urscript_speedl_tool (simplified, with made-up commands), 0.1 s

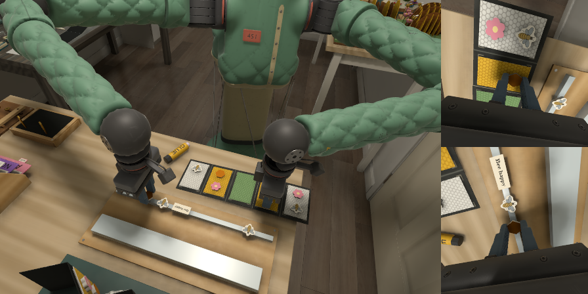R -165 539 341, 0 100 0, -31 0 -95, 23. L 135 560 346, 0 100 0, -30 0 -95, 23. Camera 585, 2 73 68, 100 -3 0

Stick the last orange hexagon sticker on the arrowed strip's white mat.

right: speedl(in_tool([0.069, -0.083, -0.012, 0.00, 0.00, 0.00]), a=5)
right: rq_move(227)
left: speedl(in_tool([-0.005, -0.002, 0.025, 0.01, 0.01, -0.09]), a=5)
left: rq_move(178)
